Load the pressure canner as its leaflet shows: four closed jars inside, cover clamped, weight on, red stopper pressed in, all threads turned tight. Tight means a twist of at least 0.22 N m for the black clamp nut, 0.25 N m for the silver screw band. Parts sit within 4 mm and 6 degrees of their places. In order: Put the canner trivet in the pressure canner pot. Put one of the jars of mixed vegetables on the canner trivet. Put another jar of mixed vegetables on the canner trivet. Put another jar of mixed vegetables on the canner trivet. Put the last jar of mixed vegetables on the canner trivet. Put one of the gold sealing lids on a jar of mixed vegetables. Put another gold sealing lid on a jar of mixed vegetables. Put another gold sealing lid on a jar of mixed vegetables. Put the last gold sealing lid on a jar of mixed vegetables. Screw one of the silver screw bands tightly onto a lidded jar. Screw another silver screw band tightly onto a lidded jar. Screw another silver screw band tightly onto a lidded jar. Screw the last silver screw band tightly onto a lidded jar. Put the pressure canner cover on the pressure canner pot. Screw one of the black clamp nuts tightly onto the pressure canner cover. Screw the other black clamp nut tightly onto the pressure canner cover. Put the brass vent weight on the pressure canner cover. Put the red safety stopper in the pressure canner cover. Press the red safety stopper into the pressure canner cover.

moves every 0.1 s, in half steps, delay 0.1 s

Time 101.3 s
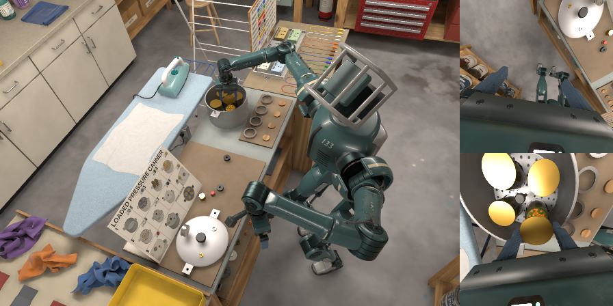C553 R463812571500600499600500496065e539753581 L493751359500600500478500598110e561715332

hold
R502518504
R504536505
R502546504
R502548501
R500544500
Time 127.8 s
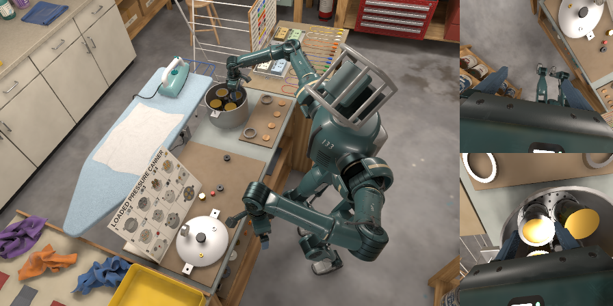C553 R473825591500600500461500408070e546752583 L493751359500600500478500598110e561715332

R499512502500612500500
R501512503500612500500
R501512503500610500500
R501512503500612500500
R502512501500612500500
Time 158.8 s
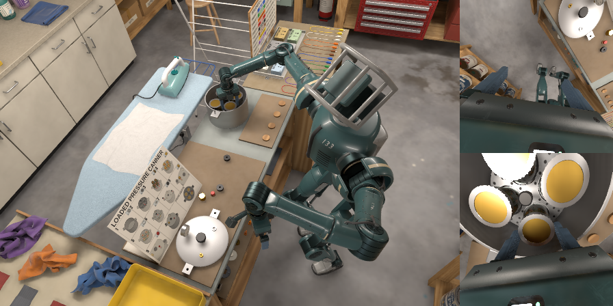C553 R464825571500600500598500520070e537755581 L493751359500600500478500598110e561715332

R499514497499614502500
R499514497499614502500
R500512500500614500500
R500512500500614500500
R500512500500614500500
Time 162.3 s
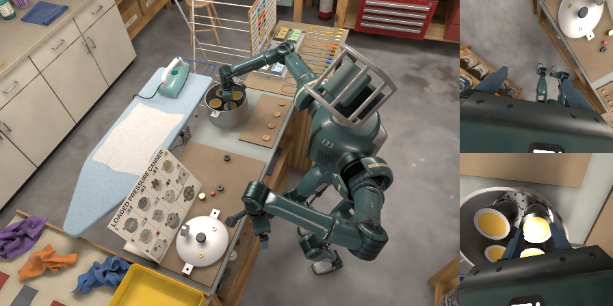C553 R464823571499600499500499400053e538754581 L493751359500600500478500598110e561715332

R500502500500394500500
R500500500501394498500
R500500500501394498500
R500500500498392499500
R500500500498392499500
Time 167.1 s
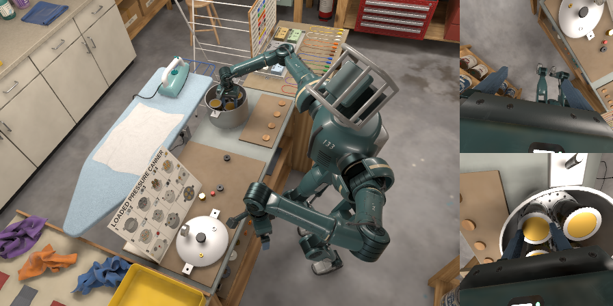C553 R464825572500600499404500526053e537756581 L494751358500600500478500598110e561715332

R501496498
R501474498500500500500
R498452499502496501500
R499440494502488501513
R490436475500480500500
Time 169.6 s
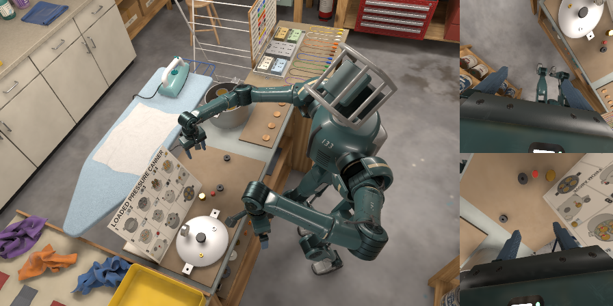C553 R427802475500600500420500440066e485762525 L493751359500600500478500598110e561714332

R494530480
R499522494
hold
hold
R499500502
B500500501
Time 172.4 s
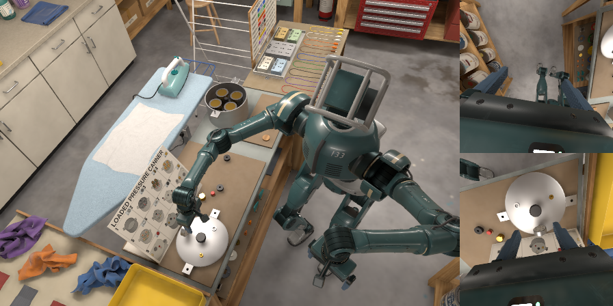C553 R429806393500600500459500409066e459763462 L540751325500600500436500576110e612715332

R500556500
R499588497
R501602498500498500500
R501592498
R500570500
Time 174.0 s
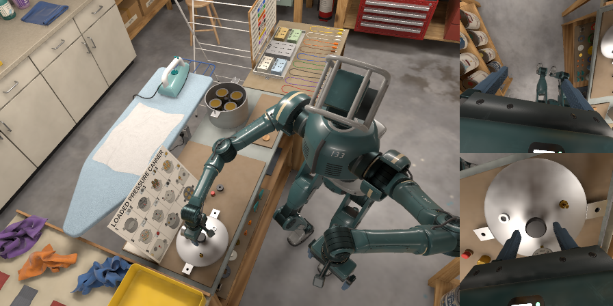C553 R429841393500600500459500409066e462778461 L540751325500600500436500576110e612715332

R500526500
R500514500
hold
hold
R500498500500500500469
hold
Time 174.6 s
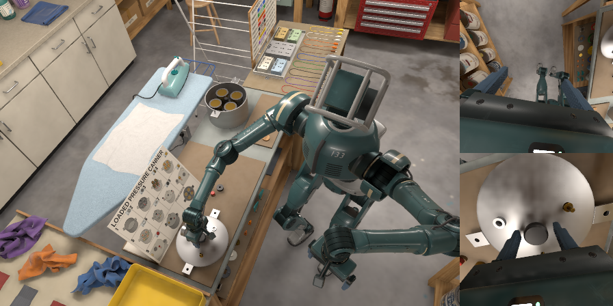C553 R429846393500600500459500409066e464780460 L540751325500600500436500576110e612715332

hold
hold
hold
hold
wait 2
R500472500
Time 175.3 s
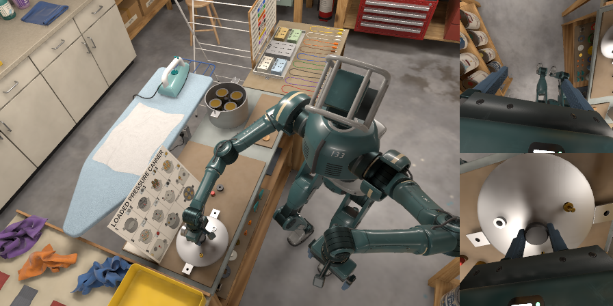C553 R429846393500600500459500409044e464780460 L540751325500600500436500576110e612715332

R500442500
R498406496
R501382498
R498374499
R500378500
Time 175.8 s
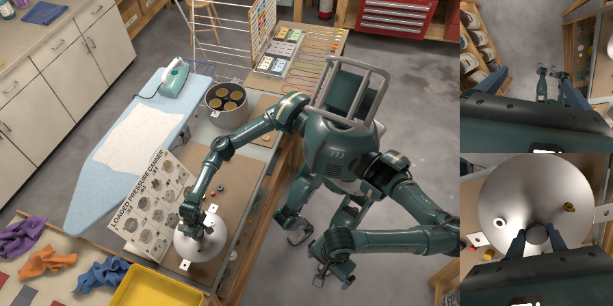C553 R429829393500600500459500409044e460773462 L540751324500600500435500576110e612715332

R503384514
R506394532
R509416562
R514442587
R517470605e486492609
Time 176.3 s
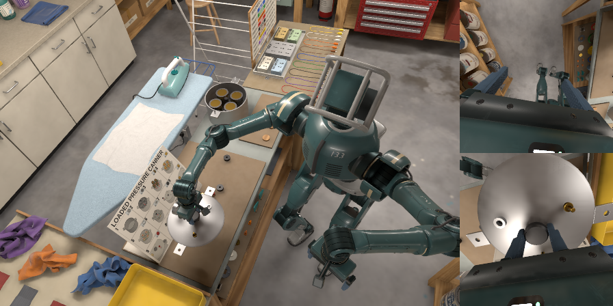C553 R430801400500600499460499408044e456762470 L540751324500600500436500576110e612715332

R519488609e495496614
R520496611e504498615
R518498610e512500609
R518498610e521496607
R518496610e530490611
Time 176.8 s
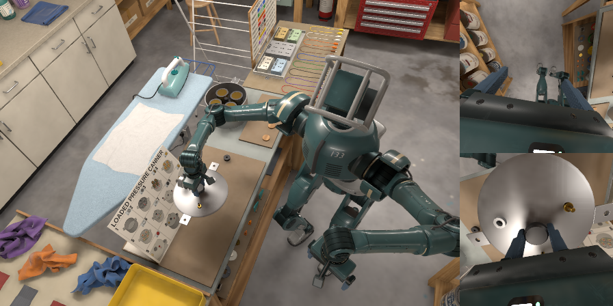C553 R434798429500600499460499409044e456762500 L540751325500600500435500576110e612715332

R520496611
R518496610
R518498610501500498500
R518496610
R519496609
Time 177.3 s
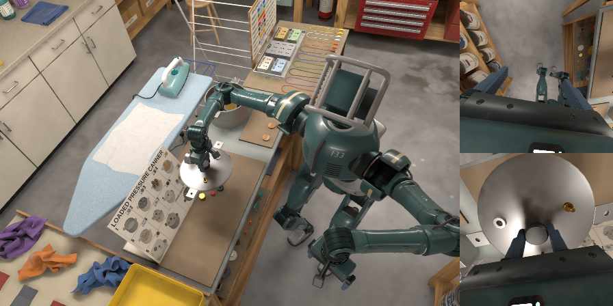C553 R439799459500600499460499408044e467758529 L540751325500600500436500576110e612714332

R519494609
R518494610
R518494608
R518494608
R518494608e589470546
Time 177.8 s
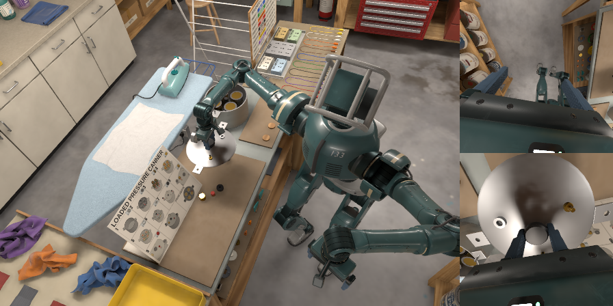C553 R443799489500600499460499408044e488747551 L540751325500600500435500576110e612714332

R519494609
R519494609501502498500
R517494609
R516494607
R518494608502500501500e564492511
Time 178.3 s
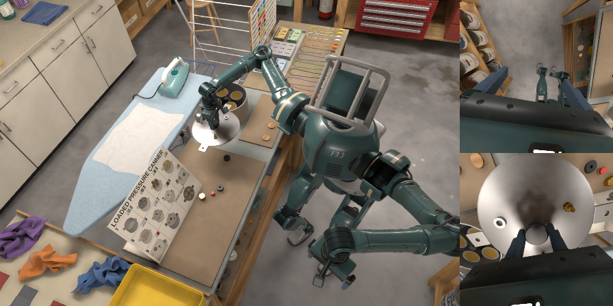C553 R448799519501600499459499409044e511740560 L540751325500600500435500576110e612714332

R519494609e560498509
R519494609
R518494608
R518494608
R518494608
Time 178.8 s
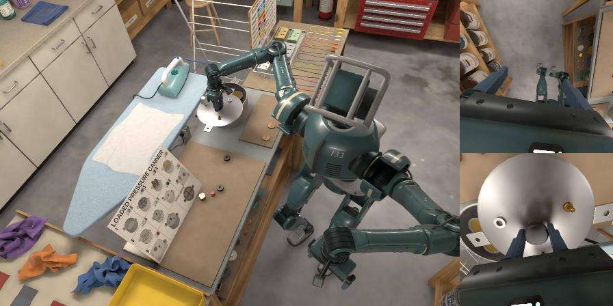C553 R453799549500600499460499408044e527738563 L540751325500600500436500576110e612714332

R518494608e515510502
R516494607
R516502599
R514510587
R508520555
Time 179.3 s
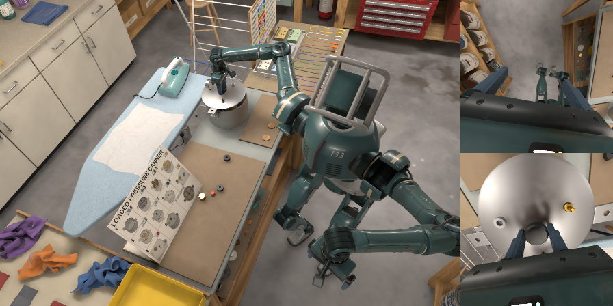C553 R457800579500600499460499409044e531740563 L540751325500600500436500576110e612715332

R502524523
R501514503501500498500
hold
hold
hold
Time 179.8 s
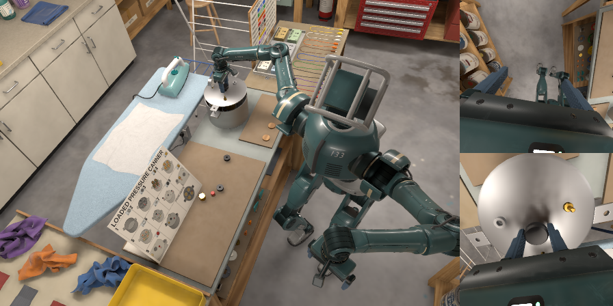C553 R458806586501600499459500409044e530742563 L540751325500600500435500576110e612715332

R498494499
hold
hold
R501492498
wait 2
R503492499
hold
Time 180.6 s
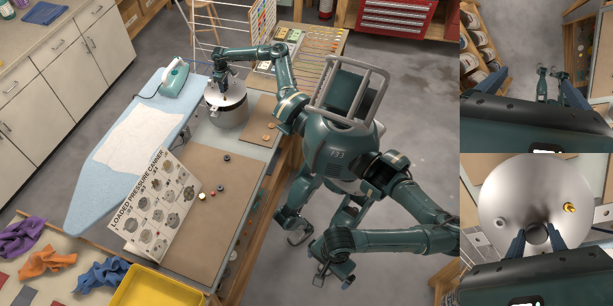C553 R458806586501600499459500409044e529742563 L540751325500600500436500576110e612715332

hold
R501492498
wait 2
R498494499
R497498498
R497502498
R498504499
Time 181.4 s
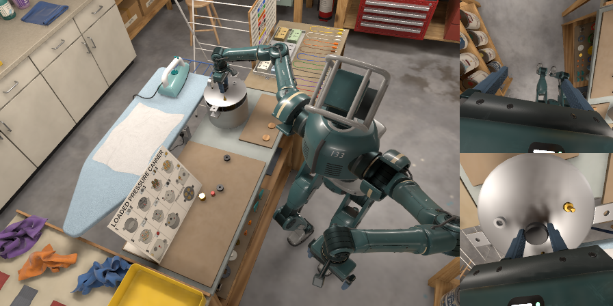C553 R458806586501600499459500409044e529742563 L540751325500600500436500576110e612715332

R500504500
R503504499
R503504499
R501504498
R500504500
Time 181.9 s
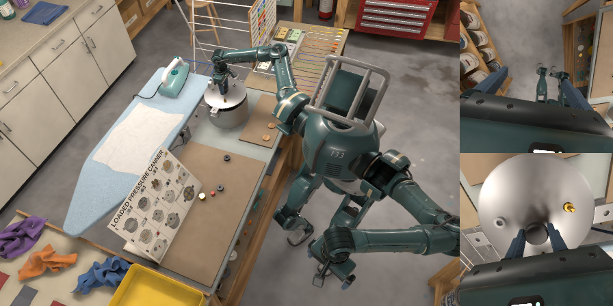C553 R458809586501600499459500409044e529743564 L540751325500600500436500576110e612715332

R501504498e502510501
R501504498
R501504498
R500504500
R500504500
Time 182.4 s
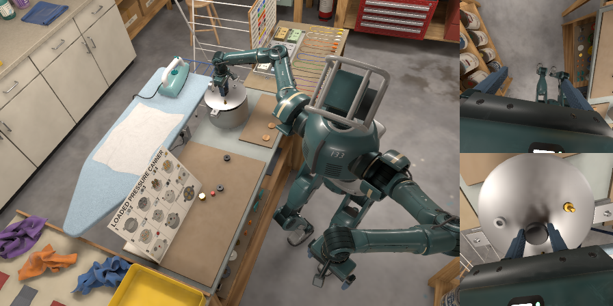C553 R458813586501600499459500409044e529745564 L540751325500600500435500576110e612715332

R501504498
R501504498
R501504498
R501504498
R501504498
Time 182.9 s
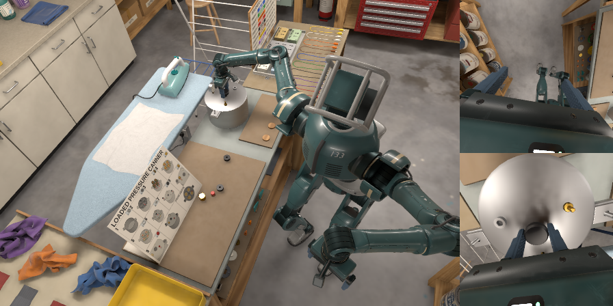C553 R458815586500600499459499409044e529746564 L540751325500600500436500576110e612715332

hold
hold
R500494500500500500500
hold
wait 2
R500500500500500500514
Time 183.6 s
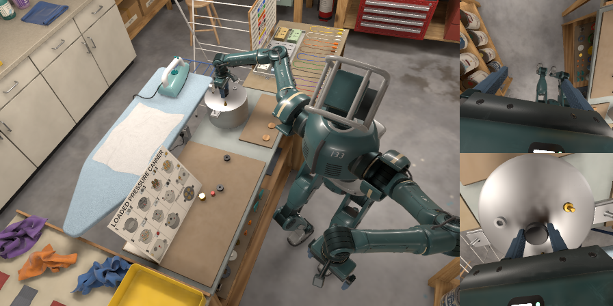C553 R458815586500600499459499409044e529746564 L540751325500600500435500576110e612715332

hold
hold
hold
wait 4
R500502500
hold
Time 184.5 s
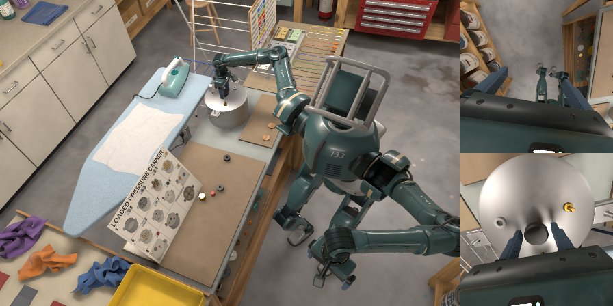C553 R458815586500600499459499409058e528746564 L540751325500600500436500576110e612715332

hold
hold
R500476500500490500500
R500448500500480500500
R501420498501470498500
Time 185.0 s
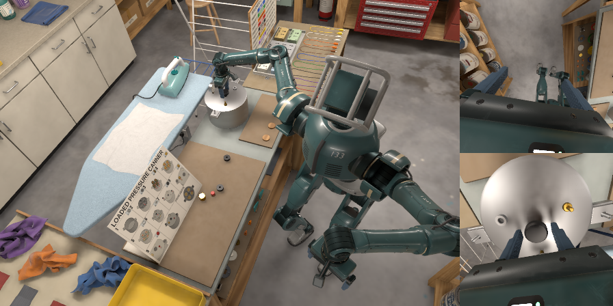C553 R458812586500600499464499407058e529745564 L540751325500600500435500576110e612715332

R500410488500460500494e507476497
R498442454500454500500e515486498
R499486419500452500500e519498500
R498522402500454500500
R499542400498458499500
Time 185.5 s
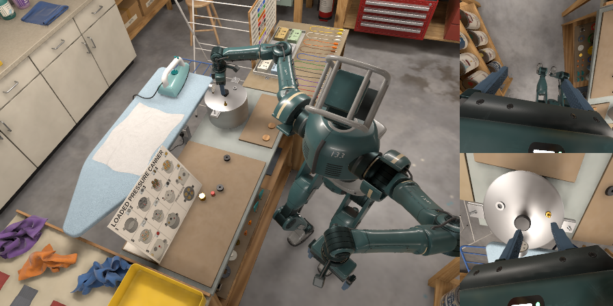C553 R458799574500600500503500400056e532740563 L540751325500600500436500576110e612715332

R499548400498460499500
R497548399497462501500
R497546399497462501500e480514502
R499546400497462501500e471516501
R499546400499462502500e467512500
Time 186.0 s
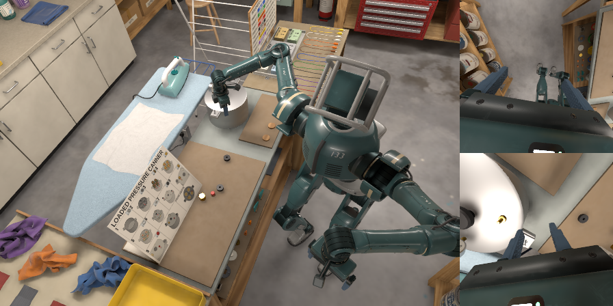C553 R457812547500600500539500408052e530742563 L540751325500600500435500576110e612715332

R499546400500462500500e456508499
R499546400498462499500e444512496
R499548400498460499500e433514491
R497546399499460502500e427514488
R499548403499462502500e421518479
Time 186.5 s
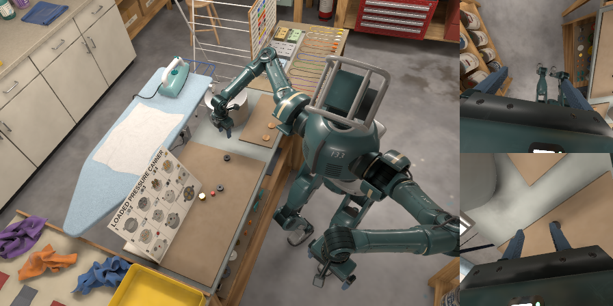C553 R457823522501600500567499426052e517746562 L540751325500600500436500576110e612715332

R498556416500468500500
R499562438500476500500
R499554464497486501500
R500542488
R500522500500500500500
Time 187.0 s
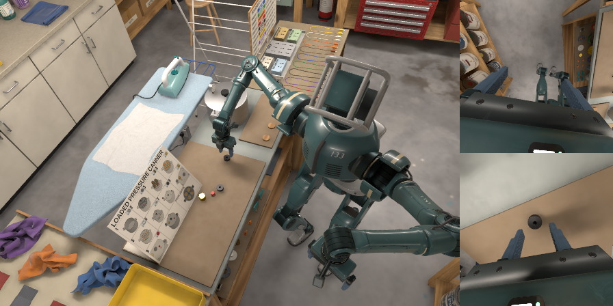C553 R456839502500600499584500446052e498750556 L540751325500600500435500576110e612715332

hold
R500500500
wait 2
R498520503
R495540504
R495544504
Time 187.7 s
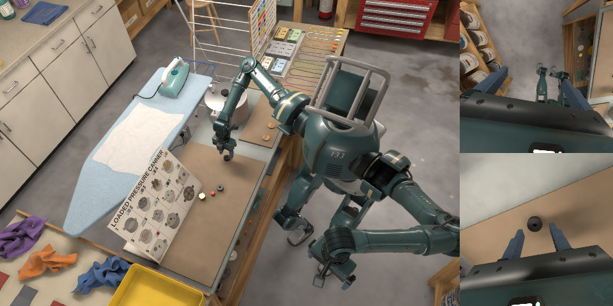C553 R456843502500600499584500446052e495750555 L540751325500600500436500576110e612715332

R497536501
R500520500
hold
hold
R500498500500500500473
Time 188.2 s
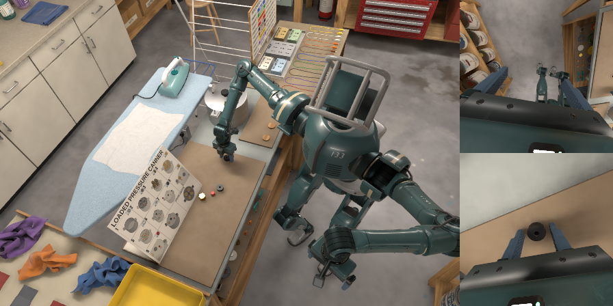C553 R456851503500600500584500446052e491751553 L540751325500600500436500576110e612715332

hold
R500500500
hold
hold
hold
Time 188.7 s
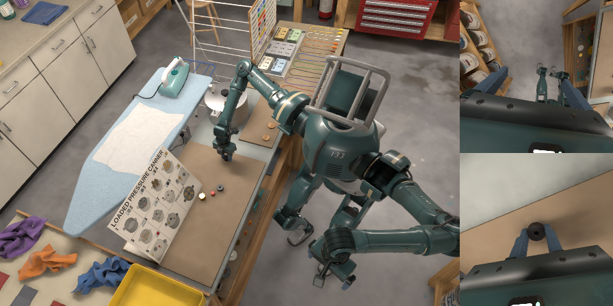C553 R456850503500600500584500446033e491751553 L540751325500600500435500576110e612715332

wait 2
R500474500500494500500
R500444500500488500500
R500416500500482500500e543494522
R501400503500478500500
R501394517500474500500
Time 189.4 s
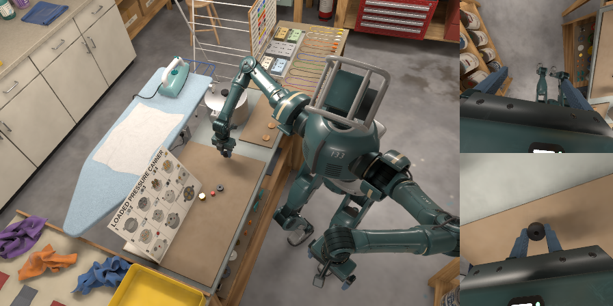C553 R456840503500600500588500453032e497750556 L540751325500600500435500576110e612715332

R504400535500472500500
R508418559500472500500
R512438583501472498500e580490519
R514460598501472498500e582494516
R515474604500474500500e581494510
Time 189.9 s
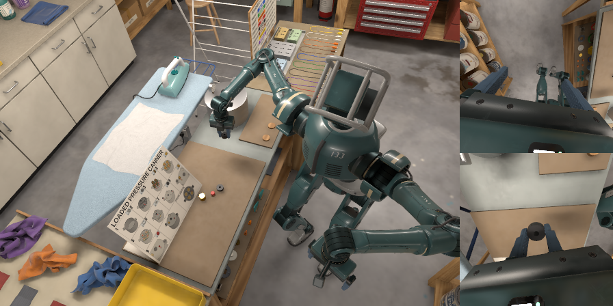C553 R458815515500600499597500477032e516746562 L540751325500600500435500576110e612715332

R514480606500476500500e570494506
R516482607501476498500e560494502
R516482607501476498500e552494499
R516482607502476501500e544496497
R514480606502476501500e534502498
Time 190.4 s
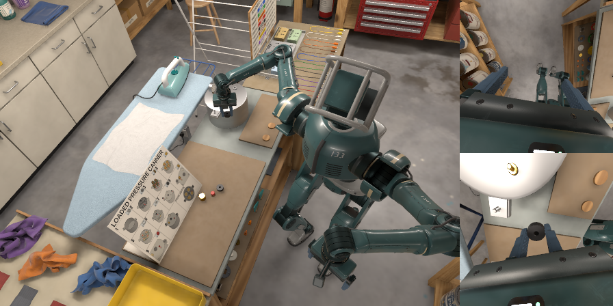C553 R462809544500600499600500500032e534745564 L540751325500600500436500576110e612715332

R514480606501476498500
R513482607500476500500
R515482608502476501500
R516480607502476501500
R516480607501476498500e490502501
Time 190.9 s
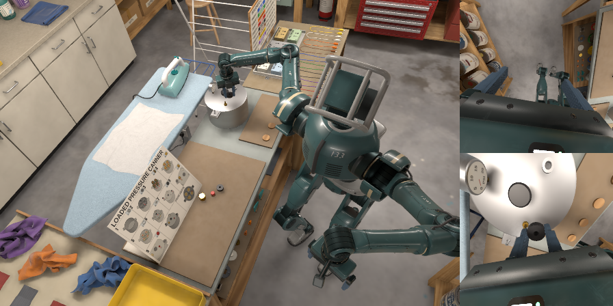C553 R466804574500600499597501522032e541744563 L540751325500600500436500576110e612715332

R514480606501476498500e476506504
R513480607501476498500e467504503
R515482608502476501500
R513488604502476501500
R512514587503478499500
